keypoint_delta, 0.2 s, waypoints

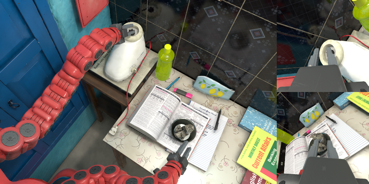R 213 1071 259, 49 52 69, 44 53 -72, 21. L -26 917 757, 47 55 69, 17 70 -69, 19. Camera 1250, 1 90 43, 100 -1 0

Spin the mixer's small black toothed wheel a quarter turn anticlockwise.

R499499500500501499500501499 L495485480501509492497493507
